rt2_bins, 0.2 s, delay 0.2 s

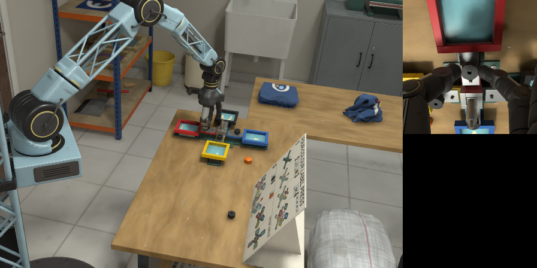R 778 219 73, -2 -3 -100, 64 76 -4, 24, tips 0 -26 176, 30 105 172, 0 22 179, -30 95 176. Base. Camera -27 -1409 1117, 37 77 -52, 92 -39 7

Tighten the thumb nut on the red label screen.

0 127 128 129 128 128 204 197 128 126 128 128 128 128 128 132 129 128 128 128 128 128 128
